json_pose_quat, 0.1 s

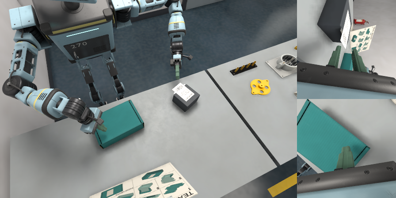R 637 -59 130, 20 30 -93, 83 -55 0, 0. L 464 448 100, 88 -40 -26, 14 -30 94, 30. Base. Camera 974 38 906, -46 19 -87, 38 92 0
{"right": {"position": [0.637, -0.059, 0.130], "rotation": [0.086, -0.865, -0.466, -0.164], "gripper": 0.000}, "left": {"position": [0.464, 0.448, 0.100], "rotation": [0.473, 0.710, 0.353, 0.384], "gripper": 0.030}, "base": [0.000, 0.000, 0.000]}

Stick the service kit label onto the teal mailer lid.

{"left": {"position": [0.469, 0.446, 0.087], "rotation": [0.536, 0.654, 0.377, 0.377]}}
